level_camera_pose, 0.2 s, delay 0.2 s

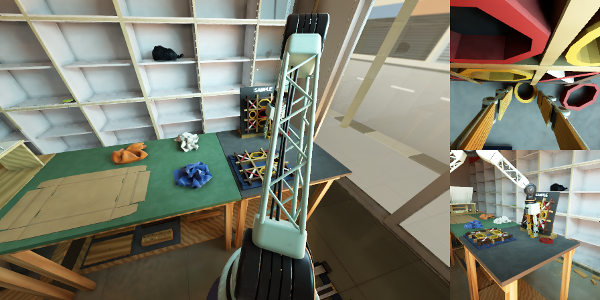R 349 612 1005, -1 99 10, 99 0 14, 65. Base. Camera 651, 0 61 79, 100 0 0
R587653501499599510599500514065 B500500500

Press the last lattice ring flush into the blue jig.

R587653501499599510599500514049
